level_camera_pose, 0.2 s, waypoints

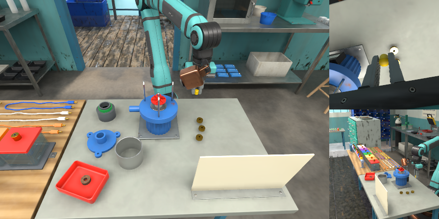R 142 438 614, 1 100 0, 100 -1 4, 17. Camera 582, 1 66 75, 100 -2 0
R536609403501600500600499504017

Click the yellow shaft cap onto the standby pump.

R529592400500600500600500504008
